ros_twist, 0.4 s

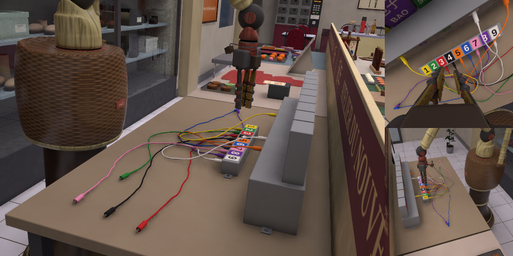R 632 65 160, 1 1 -100, -45 -89 -1, 26. Base. Camera 838 -1136 486, -28 90 -34, 94 32 7

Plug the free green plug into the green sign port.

twist: {linear: {x: -0.153, y: -0.247, z: -0.013}, angular: {x: -0.01, y: 0.00, z: -0.94}}
gripper: {position: 0.026}
cmd_vel: {linear: {x: 0.000, y: 0.000}, angular: {z: 0.000}}
